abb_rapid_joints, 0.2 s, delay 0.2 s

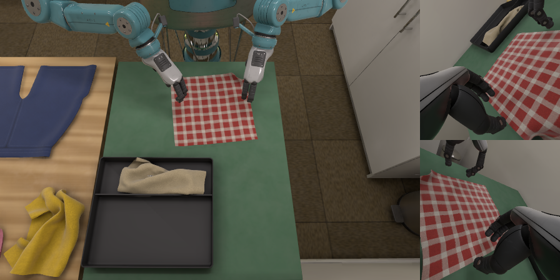R joints 21 43 -52 135 18 -70 31, 344 -109 58, 1 1 -100, 81 59 1, 44, tips 15 17 125, 21 76 125, 4 76 126. L joints 14 34 -47 134 3 -81 42, 358 117 54, 1 -1 -100, -96 28 -1, 44, tips 15 -18 124, 21 -76 125, 4 -76 125. Torso joints 289. Base. Camera 782 -47 699, -38 4 -93, 10 100 1
T_ROB_R: MoveAbsJ [20.6,42.9,-51.9,134.8,18.0,-70.3,30.9], vmax, fine, tool0;
T_ROB_R: g_MoveTo 44.1;
T_ROB_R: Set_thumb [15.1,17.1,124.5];
T_ROB_R: Set_index [21.1,76.3,125.2];
T_ROB_R: Set_middle [4.3,76.0,125.6];
T_ROB_L: MoveAbsJ [14.0,34.4,-47.0,134.3,3.3,-81.2,42.5], vmax, fine, tool0;
T_ROB_L: g_MoveTo 43.7;
T_ROB_L: Set_thumb [15.3,-17.7,124.2];
T_ROB_L: Set_index [21.3,-76.4,125.4];
T_ROB_L: Set_middle [3.9,-76.5,125.3];
Set_torso [288.5];
Set_base [0.0,0.0,0.0];

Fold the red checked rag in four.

T_ROB_R: MoveAbsJ [17.7,27.6,-50.0,127.6,-3.0,-85.5,48.8], vmax, fine, tool0;
T_ROB_R: g_MoveTo 44.3;
T_ROB_R: Set_thumb [15.1,16.9,124.5];
T_ROB_R: Set_index [21.2,75.9,125.5];
T_ROB_R: Set_middle [4.3,76.1,125.6];
T_ROB_L: MoveAbsJ [14.4,24.7,-47.9,125.9,-9.3,-87.5,53.1], vmax, fine, tool0;
T_ROB_L: g_MoveTo 43.0;
T_ROB_L: Set_thumb [15.1,-17.5,124.2];
T_ROB_L: Set_index [21.4,-75.9,125.5];
T_ROB_L: Set_middle [3.7,-76.0,125.1];
